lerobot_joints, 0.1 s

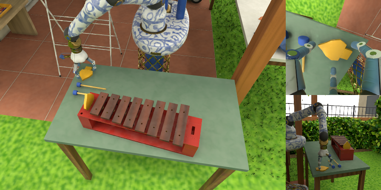R joints 22 60 -44 102 59 44 94, 333 -376 44, 0 0 -100, -98 20 0, 103, tips 0 -60 147, 51 30 147, -52 30 147. Torso joints 589. Base. Camera 1114 102 901, -60 -9 -79, -16 99 0
{"j1.pos": 21.9, "j2.pos": 59.9, "j3.pos": -43.6, "j4.pos": 102.3, "j5.pos": 59.1, "j6.pos": 44.3, "j7.pos": 94.1, "grip.pos": 73, "thumb_x.pos": 0.0, "thumb_y.pos": -59.6, "thumb_z.pos": 146.8, "index_x.pos": 51.3, "index_y.pos": 29.8, "index_z.pos": 146.6, "middle_x.pos": -51.6, "middle_y.pos": 30.0, "middle_z.pos": 146.7, "t1.pos": 589.0, "forward.pos": 0.0, "left.pos": 0.0, "turn_left.pos": 0.0}

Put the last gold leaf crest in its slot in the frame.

{"j1.pos": 21.8, "j2.pos": 59.9, "j3.pos": -43.4, "j4.pos": 102.6, "j5.pos": 59.4, "j6.pos": 43.8, "j7.pos": 93.9, "grip.pos": 73, "thumb_x.pos": 0.0, "thumb_y.pos": -59.5, "thumb_z.pos": 146.9, "index_x.pos": 51.6, "index_y.pos": 30.0, "index_z.pos": 146.5, "middle_x.pos": -51.4, "middle_y.pos": 29.4, "middle_z.pos": 146.4, "t1.pos": 589.0, "forward.pos": 0.0, "left.pos": 0.0, "turn_left.pos": 0.0}
